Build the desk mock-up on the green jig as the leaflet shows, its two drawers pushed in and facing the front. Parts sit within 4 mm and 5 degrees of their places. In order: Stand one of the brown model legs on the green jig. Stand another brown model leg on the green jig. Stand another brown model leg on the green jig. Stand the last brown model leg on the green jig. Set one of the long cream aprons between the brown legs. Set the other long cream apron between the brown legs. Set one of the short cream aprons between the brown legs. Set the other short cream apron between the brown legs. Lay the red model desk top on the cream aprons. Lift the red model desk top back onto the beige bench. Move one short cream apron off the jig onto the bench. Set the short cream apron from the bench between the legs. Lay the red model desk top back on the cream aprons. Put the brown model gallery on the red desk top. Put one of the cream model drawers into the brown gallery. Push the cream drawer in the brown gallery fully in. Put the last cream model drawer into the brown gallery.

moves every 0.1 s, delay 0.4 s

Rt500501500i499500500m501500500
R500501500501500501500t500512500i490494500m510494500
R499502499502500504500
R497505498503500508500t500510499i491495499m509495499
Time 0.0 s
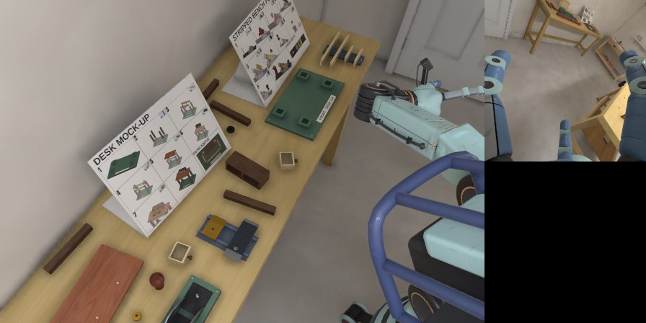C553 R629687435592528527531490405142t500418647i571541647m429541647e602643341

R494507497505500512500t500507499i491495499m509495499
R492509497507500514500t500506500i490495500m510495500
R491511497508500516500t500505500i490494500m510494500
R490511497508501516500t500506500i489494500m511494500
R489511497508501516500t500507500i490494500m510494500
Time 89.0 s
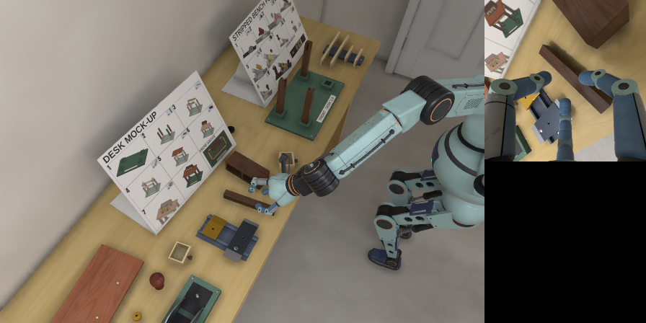C553 R513774420440576525571564471042t500471646i525514646m475515647e620700450

R490517503
R490516504
R492511503
R495507502
R498503501
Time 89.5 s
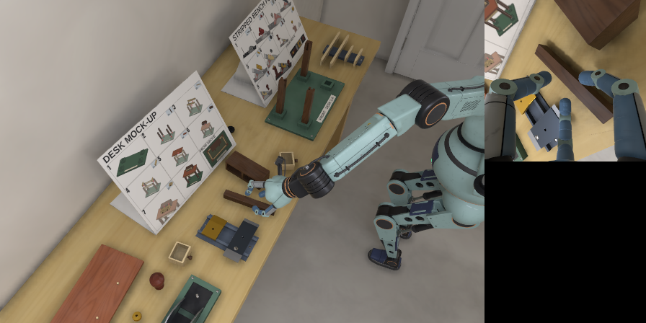C553 R510780421440577523571564472042t500471646i525514646m475515647e618706450

hold
hold
Rt500511500i491495501m511494500
hold
Rt500512500i490494500m510494500
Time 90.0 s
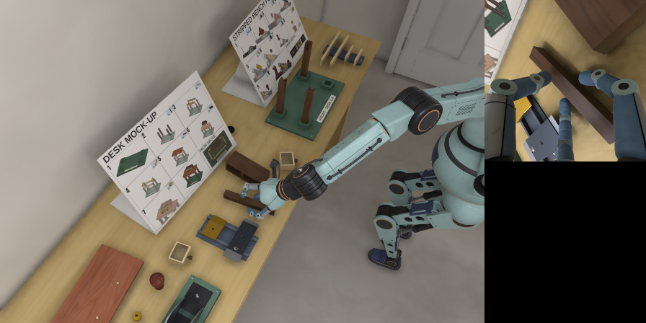C553 R508783422440577523571564472042t500471646i525514646m475515647e616710451

Rt500505500i494497499
Rt500501499i496498498m504498498
Rt500503497i491496495m510495494
Rt500507495i486493492m515493491
Rt500510495i481491490m518491489
Rt500508496i481492490m519492490
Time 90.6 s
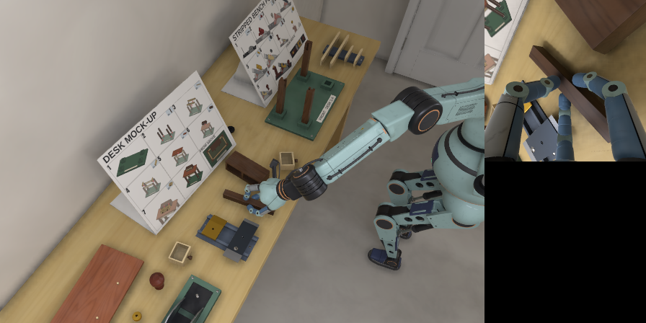C553 R508783422440577523571564472021t500484646i518509647m483509648e616710451

Ri480493490m519493490
hold
R500497500t500505498m520494489
R500493500
R500484503
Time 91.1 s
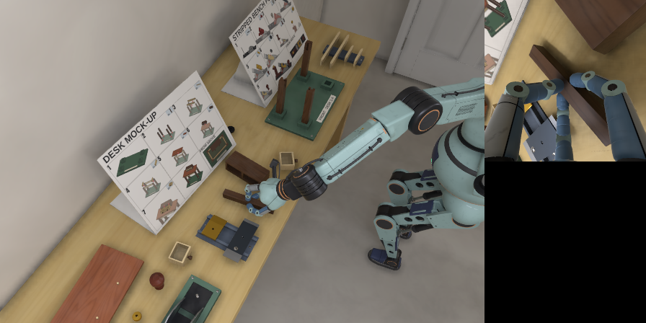C553 R508783422440577523571564472014t500489642i517506646m485505646e616710451

R500474507499501499500i480494490
R502468516498504498500
R504467527496507496500m521494489
R506467535494508495500i480495490
R507469541493509495500t500503499
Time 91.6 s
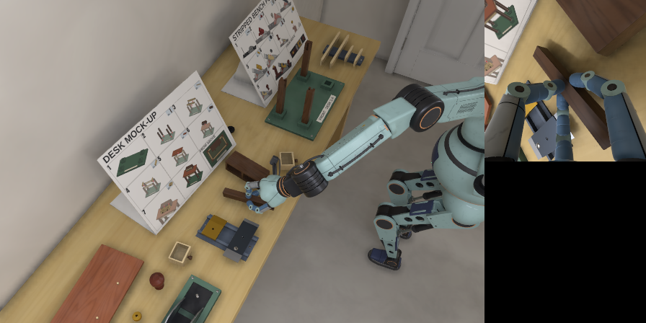C553 R508776424441577523571564471013t500491642i517505646m485505646e617706452

R507471542493509495500m521495489
R508473543493509495500i479495490
R509473545492509496500i479496489
R510474545492509496500
R510475544492509496500
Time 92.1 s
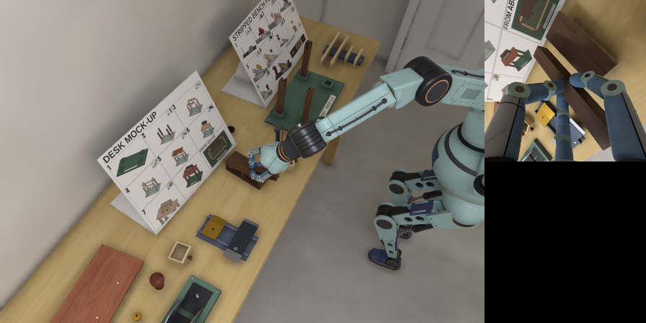C553 R511760443450584522570554454013t500491642i517505646m485505646e620691464

R511476545492509497500
R512477546491510498500
R514477546491510498500m522496489
R515478546491509498500i478496489
R515479545491509499500t500502499
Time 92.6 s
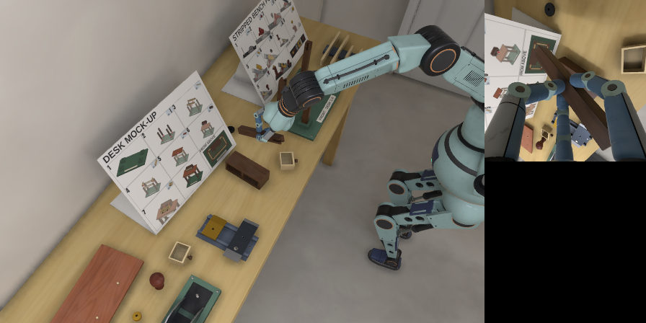C553 R517745469460590516563540433013t500491642i517506646m485505646e625678479

R517480545490510499500m522496489
R518481545490510499500i479496490m522497489
R520484546490511499500
R522487545489511499500
R525491544489511498500t500501499i478496489
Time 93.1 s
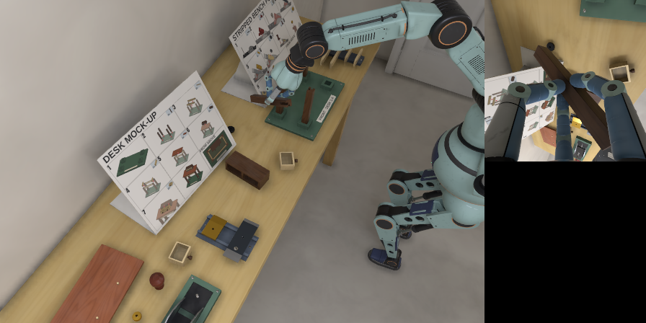C553 R524734492464593507552526418013t500491642i517506646m485505646e633668493

R528497541488511498500
R531504538487512497500
R533509535487512496500t500501500
R533513532487511496500i478497489m522497488
R532515528487511496500
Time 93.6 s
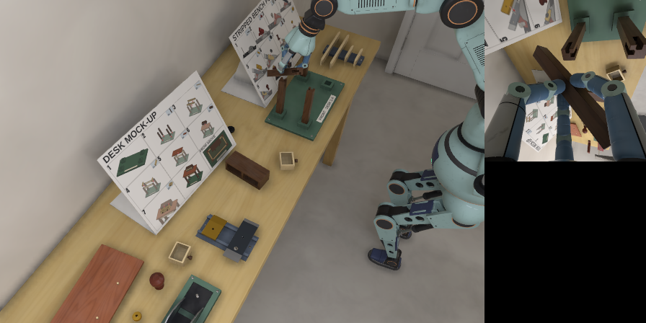C553 R538729518466594492532504405013t500491642i517506646m485505646e643661504

R532517526486512496500
R531518524487512496500
R531519523487512497500
R530519522487512497500
R530520521487513497500t499500500m523497488
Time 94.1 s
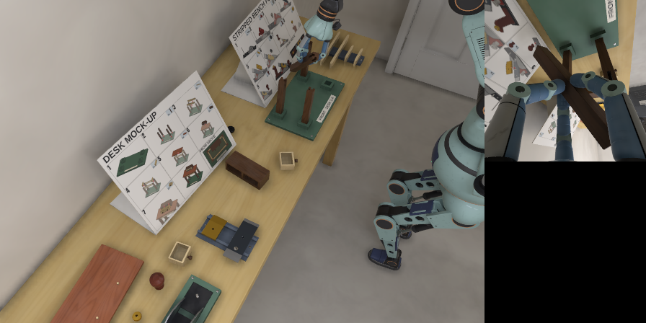C553 R554736532469592477512480403013t500491642i517507646m485505646e651658512

R529521521488513498500
R530522520488513498500
R529523519488512498500
R524519515491510498500
R516513510494507499500
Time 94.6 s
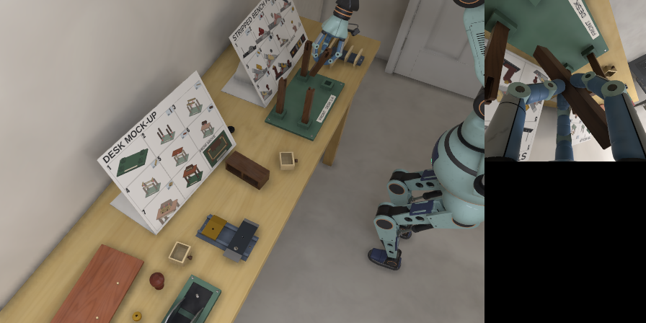C553 R570746544466586463488457411013t500491642i517507646m485505646e655658519

R509507505497504500500
Rt500499500m523498488
hold
hold
R500501500502499499500t500500501
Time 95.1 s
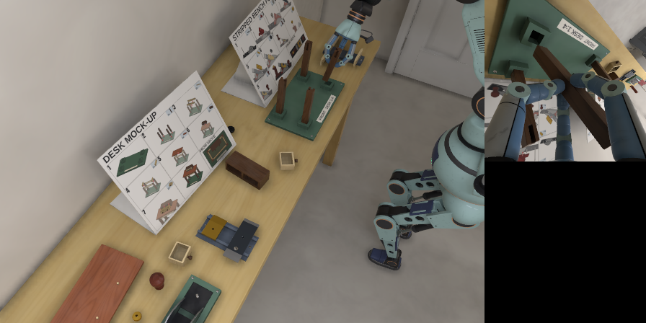C553 R581755551461581456473444422013t500491642i517507646m485505646e657659525

R501502500504498497500
R501502500505498497500i477497488
R501503500505498498500
R501504499
R501505498
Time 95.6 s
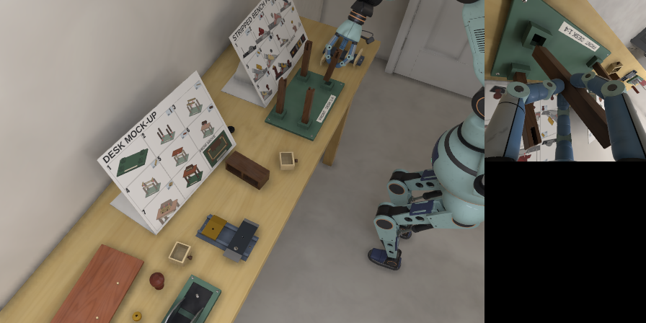C553 R582756551464584459473448419014t500490643i517507646m485505646e657659524

R500505497
R500505497t500499500
R500504496
R500503495
R501502496
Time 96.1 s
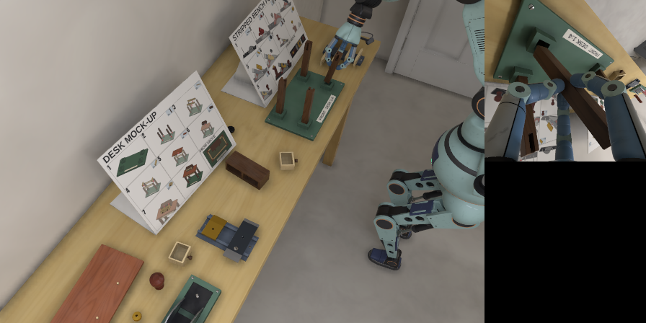C553 R582758551465585461473451417014t500490643i517507646m485505646e657659523

R502502498499500499500
R501502504495500499500m524498488
R499502510490500498500
R498504513486500498500
R498504513485500498500
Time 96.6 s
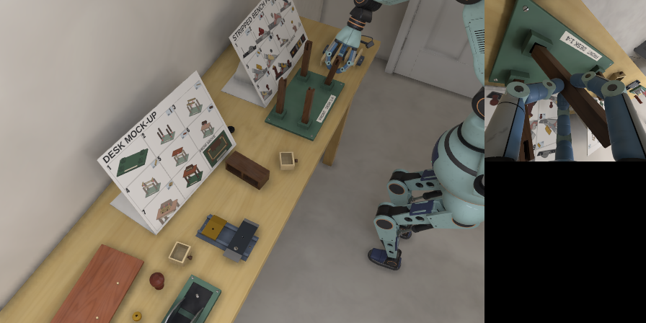C553 R582760549466585461473451417014t500489643i517506646m485505646e657659523

R499504512487500498500
R499504510490500499500
R499502506495500500500
R500500502498500500500
hold
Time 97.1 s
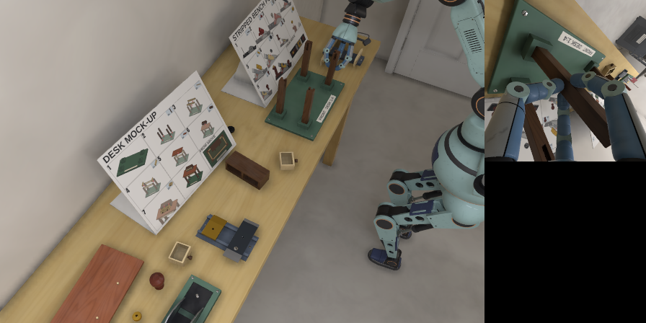C553 R582761554469576442471435430014t500489643i517507646m485506646e651669535

R500500500
R500501500
R500503500
R500505501499500500500
R500505501
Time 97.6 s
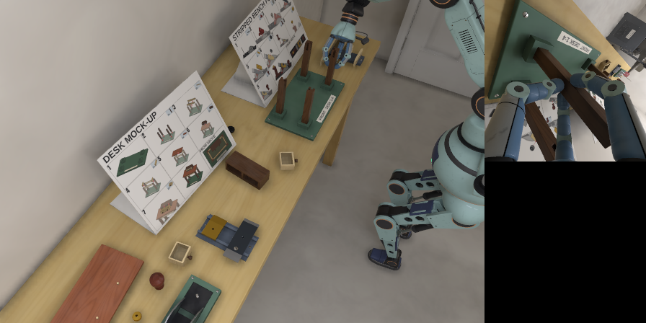C553 R582762556469573438471431434014t500489643i517507646m485506646e650672538

R500505501499500500500
R500504501
Ri484495492m516495492
Ri494499498m506499498
Rt500499500i501500500m499500500
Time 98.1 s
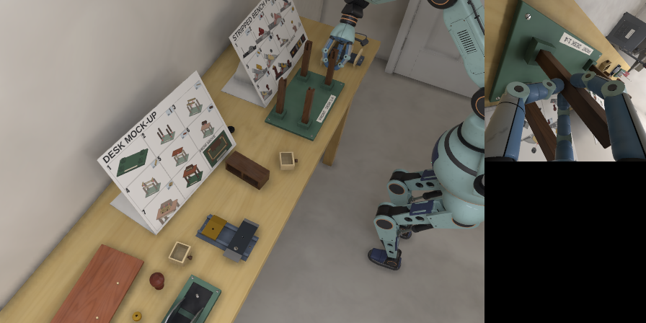C553 R582764556470572437471430435014t500489643i517507646m485506646e649674539

Rt500497500i502502500m497502500
Rt500494501i504503500m496503500
Rt500487502i508507500m491508500
Rt500487502
Rt500490502i504504500m495505500
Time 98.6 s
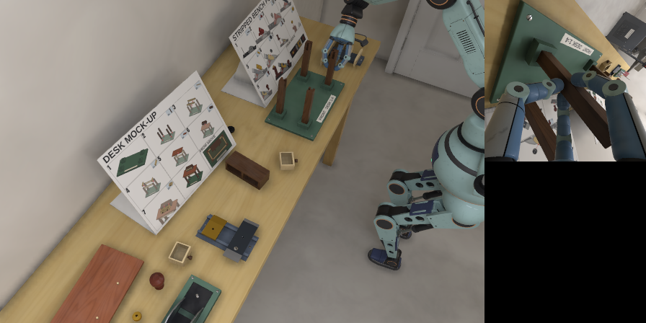C553 R582764556469572437471430435018t500488643i519507646m483506646e649674539

Ri500502500
Rt500497501
Rm500501501
hold
hold
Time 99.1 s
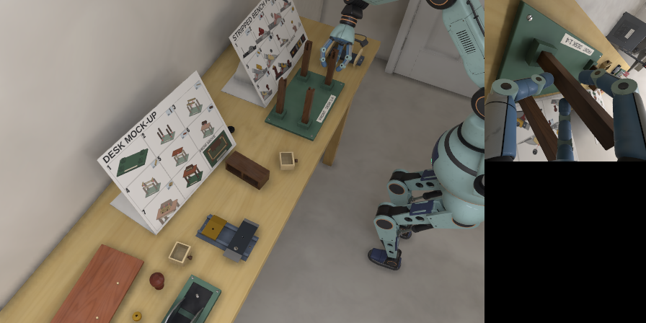C553 R582764556469572437471430435041t500473646i526514646m475514646e649674539

hold
R501496503
R503492507500501500500t500504500i497498500m505497499
R505488512
R506485517502503500500t500504500i497498500
R502487521505507498500t500502499i497498499m503498499
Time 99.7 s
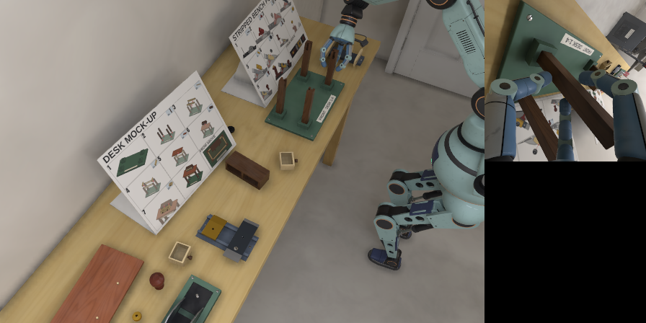C553 R582764556469572437471430435042t500471646i525515646m475515647e649674539

R497491522507510497500t500507498i491495497m509495497
R492494521508513497500t500501500i498499500m502499500
R489497520509515497500t500505499i495497498m505497498
R488498519509516496500t500497501i504502502m495503502
R487498519510516496500t500497501
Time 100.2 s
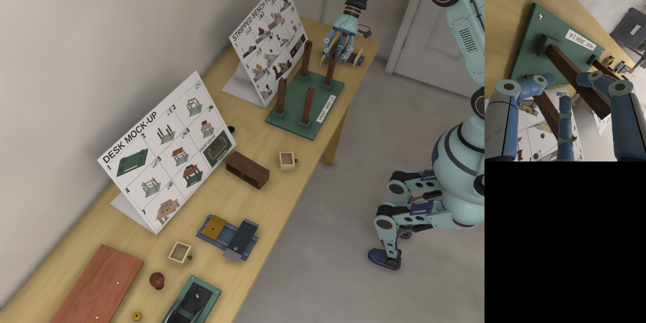C553 R583758565466575443464434434031t500476646i521512646m480511646e652671539

R487497519509516496500
R488497519508516496500
R488497520508517497500
R490498520507517497500
R492498521506518496500
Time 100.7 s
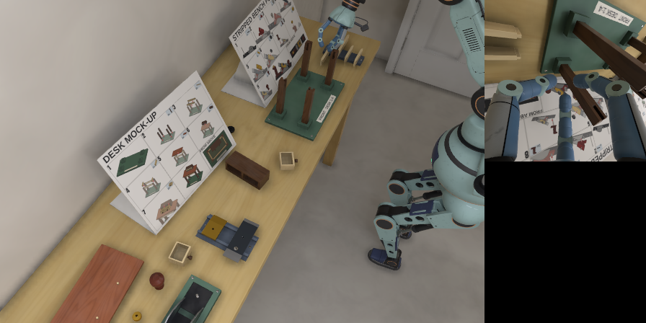C553 R577756577459585467442448437030t500477646i520511646m480511646e653668536

R494499521505518496500
R496501520505518496500
R499504519503518496500
R502506517502518496500
R506508515501518495500
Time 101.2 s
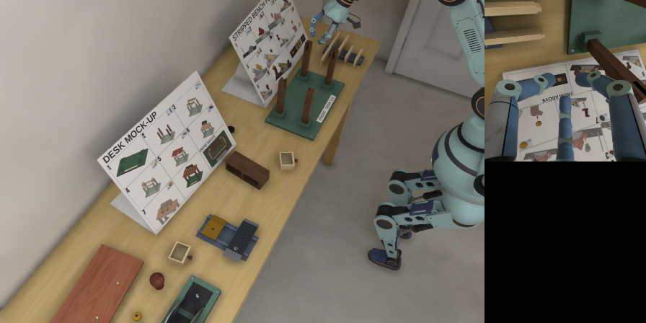C553 R571755590459591494419460457032t500476646i521512646m479512647e652668534

R511509511499518494500
R515510508498518494500
R518510505498517494500
R520510502497517493500
R520509500496517493500
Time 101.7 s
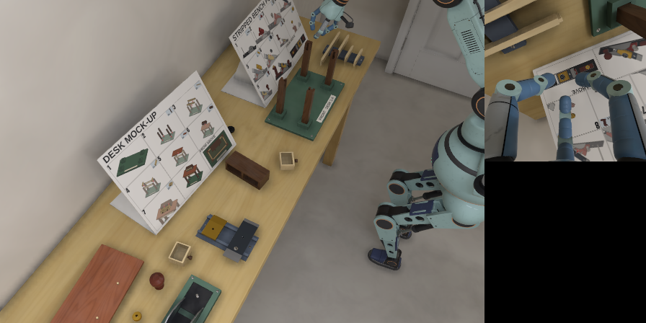C553 R572758598467594508407468483032t500476646i521512646m479512647e650670535

R519509498495516493500
R518509497494516492500
R518509496494516492500
R516508496494515492500
R514508496494513493500
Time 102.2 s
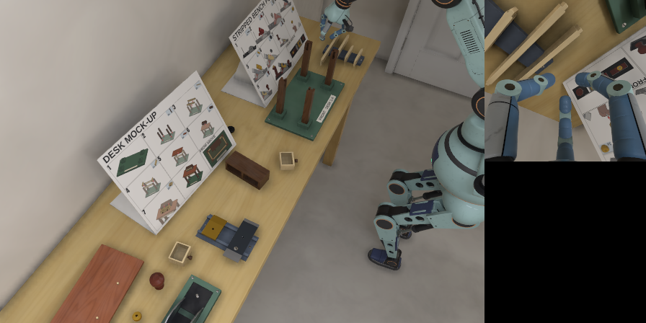C553 R584764600483598510404481519032t500476646i521512646m479512647e650670535

R510507497495510494500
R506504498497506496500
R502502499499503498500
hold
hold
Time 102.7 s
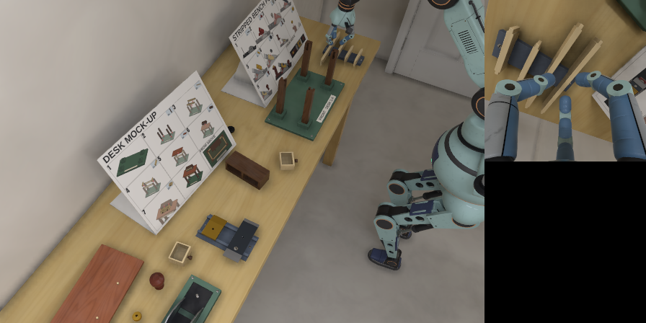C553 R592769598498600502410497544032t500476646i521512646m479512647e648673538

hold
R501503500
R501508500
R501515499499500500500
R501519499
R500521500500499500500
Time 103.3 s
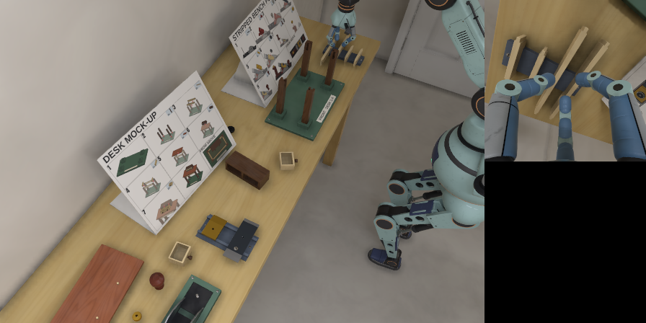C553 R593769598500600501412499547032t500476646i521512646m479512647e648674538

R500521500
R500517500
R500510500
hold
R500501500
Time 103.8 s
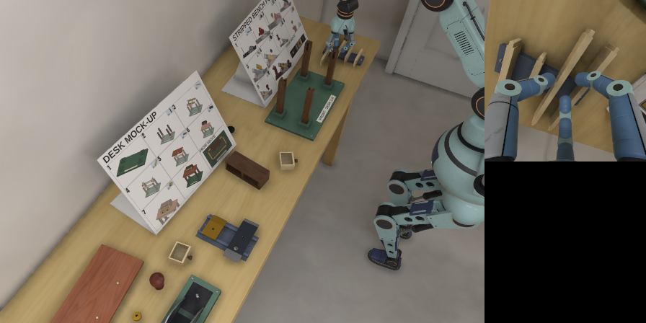C553 R594780597500600500411500546032t500476646i521512646m479512647e646678540

Rt500504500i496498500m504498500
hold
Rt500504500i496498500m504497500
Rt500504500i496498500m504497500
Rt500504500i496498500m504497500
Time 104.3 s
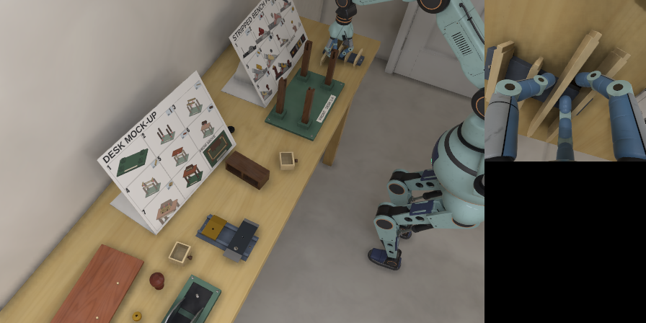C553 R593783597500600500411500546032t500476646i521512647m479512647e645679541

Rt500504500i496497500m505498500
Rt500504500i496497500m505498500
Rt500499500i495497500m505497500
Rt500499500i495497500m502498500
Ri495497499m500499499
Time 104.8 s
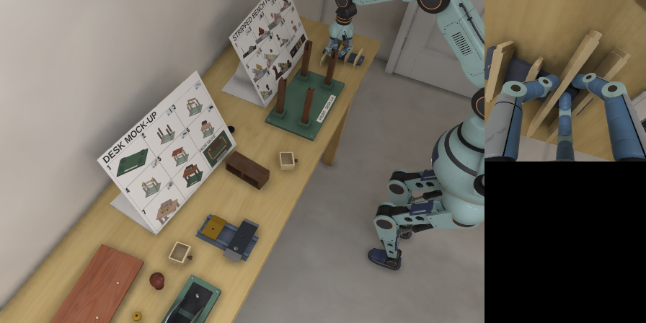C553 R594783597500600500411500546018t500483646i515509647m485508647e645679541

Ri494496499
hold
Rt500503499i498498499m502499500
Rt500507497i496496496m506496497
Rt500510496i492494494m510494495
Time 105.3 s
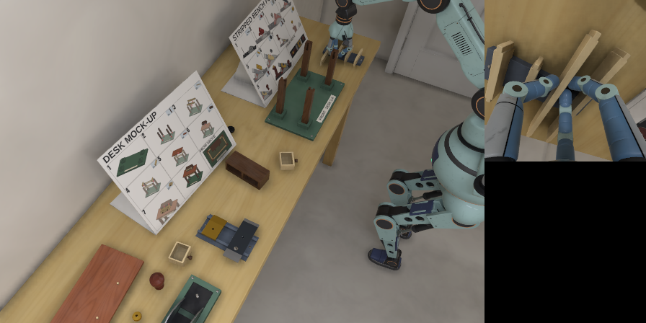C553 R593782597500600500411500546012t500482647i509506647m489507647e645679541

Rt500510495i491493493m509494494
Ri491493494m508494495
Rt500509496
hold
hold
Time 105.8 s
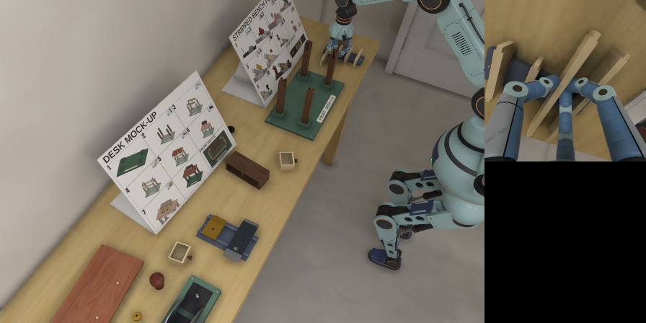C553 R594783597500600500411500546006t500483647i506505646m493505645e645679541

R500495500
R499488499
R495477494
R490468489
R485463483501501500500
R481462478502501501500
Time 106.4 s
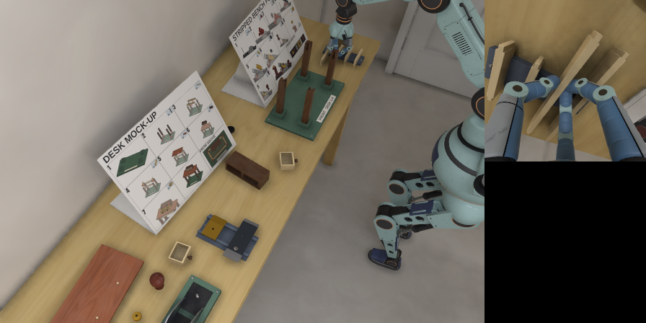C553 R593780597500600500411500546006t500483646i505505645m493505645e646678540

R479460474
R479461473501500500500
R480461472502500500500
R481462470
R482464467501500500500
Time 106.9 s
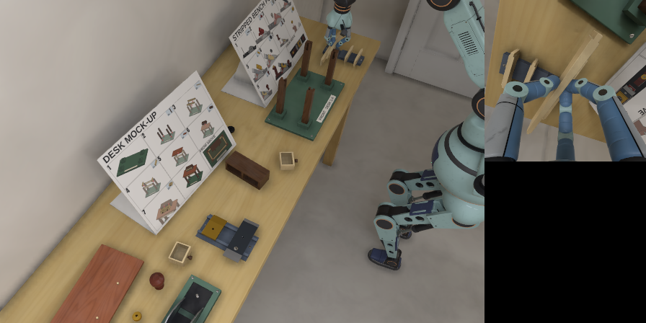C553 R585760587499600502412498547006t500483646i505505645m493505645e647669531

R482468464
R483473461500500499500
R483478457499500498500
R484485454499500498500
R486490453498500498500
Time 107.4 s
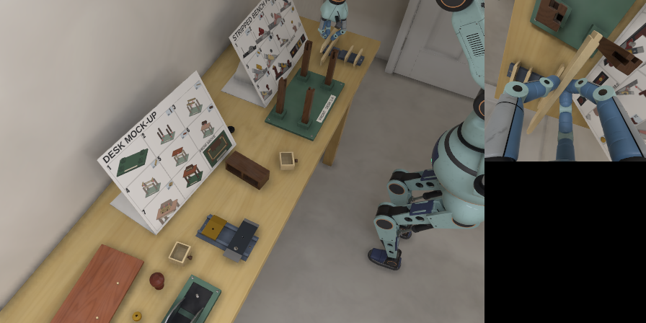C553 R575740570499600505412496547006t500483646i505505645m493505645e648663521

R487495452498500497500
R487498451498500497500
R487504453497500497500
R488509458497500497500i493493495
R491509470497500498500
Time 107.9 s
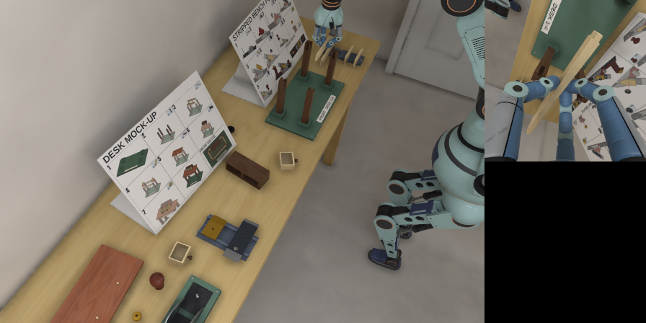C553 R567733544503600504412501547006t500483646i505505645m493505645e646661511

R495507481
R498503492
R500501498499500500500
R500500500
hold
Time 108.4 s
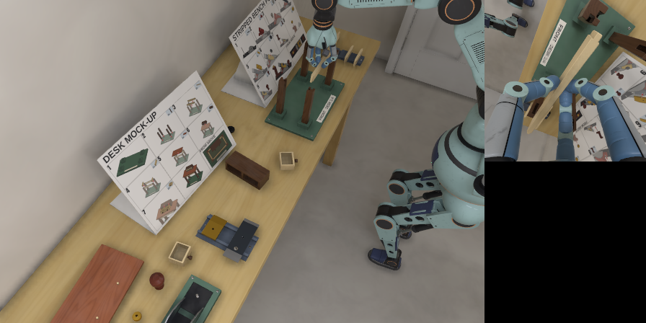C553 R562736524507600500412506547006t500483647i505505645m493505645e642663506

R500500500
R502502498501499499500
R504504497503499497500
R503504498
R501504499
R500504499
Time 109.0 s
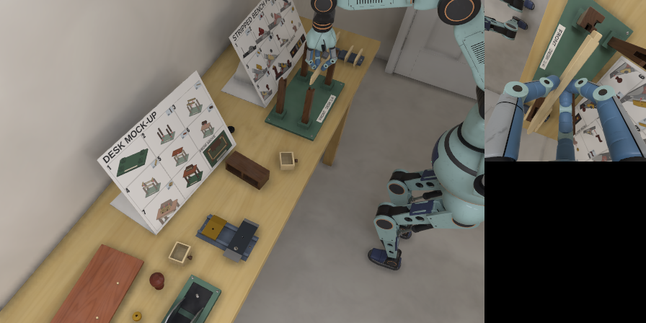C553 R562736524507600499412507547006t500483647i505505645m493505645e642663506

R499504498
R499504498
R499504499
R500504501499500500500
R501504501498500501500
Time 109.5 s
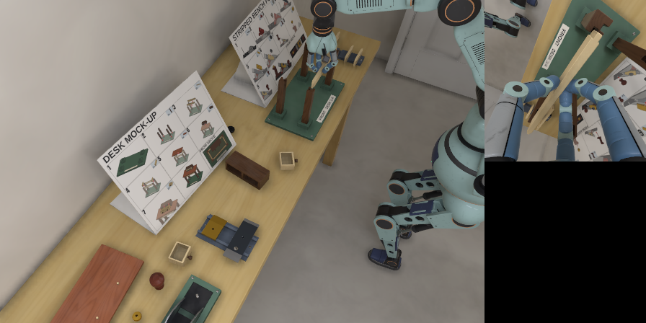C553 R563739523510600502412508546006t500483647i505505645m493505645e641663505

hold
hold
hold
R500502501
R500505501
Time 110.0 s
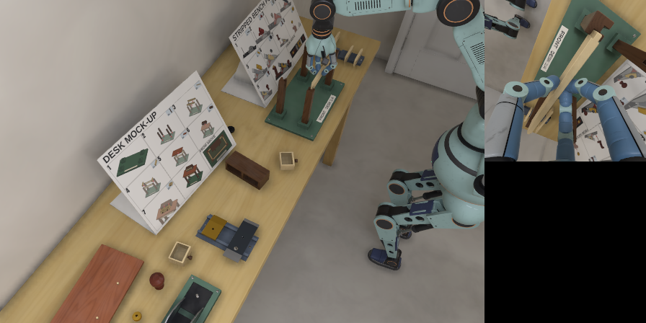C553 R563741523509600500412508546006t500483647i505505645m493505645e641663505

R500508500
R500510500
R500509500
R500506500t500508497i495494497m506496497
Rt500503499i498498499m502499499
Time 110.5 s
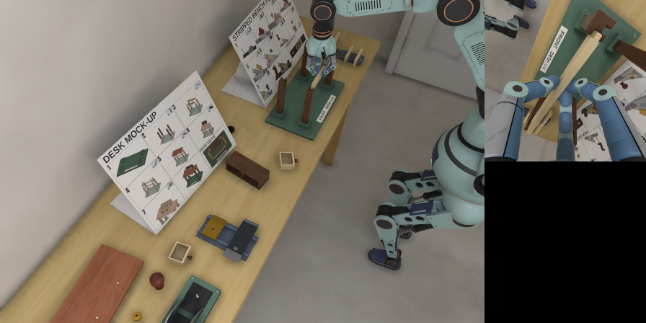C553 R563743523509600500412508546006t500483647i505505645m493505645e641663506

R500501500t500499500i501501500m499501500
Rt500497500i503502500m497501500
Rt500495500i504502500m495502500
Rt500489499i516508500m489506501
Rt500493499i514506500m489506501
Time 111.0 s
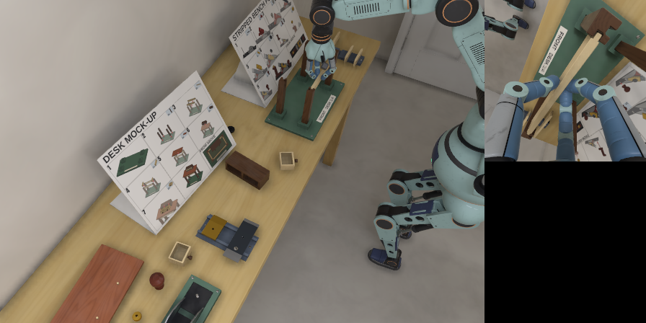C553 R563746523509600500412508546009t500482647i506506646m492506645e640664506

Rt500498500i510504501
Rm495502501
hold
Ri501500500
hold
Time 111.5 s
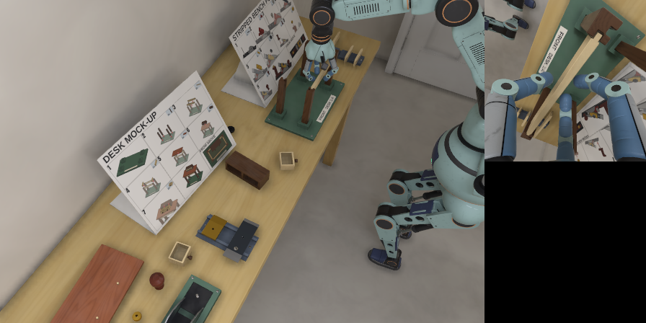C553 R563746523509600500412508546033t500473646i520512646m481512646e640664506

hold
R499495500
R499489501t500501500i499500500m501499500
R498482504
R499477509501499502500
R501480523502499504500
R504486536503499506500
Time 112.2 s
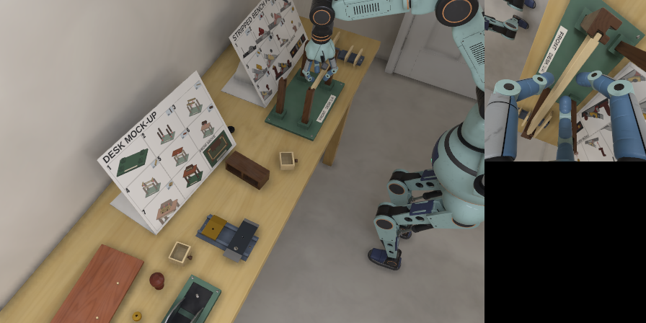C553 R563743523509600500412508546034t500475647i522512646m479512647e641664506

R506491546504500508500m499501500
R508495551504500508500
R511498552504500507500
R512501551504500506500
R514506551503501504500
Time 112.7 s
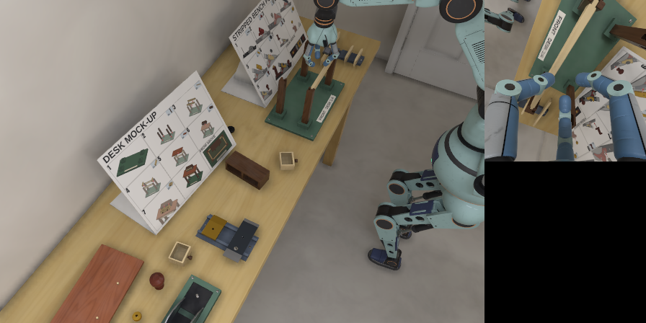C553 R563735535501600503411500545032t500476647i521512646m480511647e646661509

R516511549502501503500
R516517547501501501500
R515523544500501500500
R514529541499501498500
R513533538498501497500
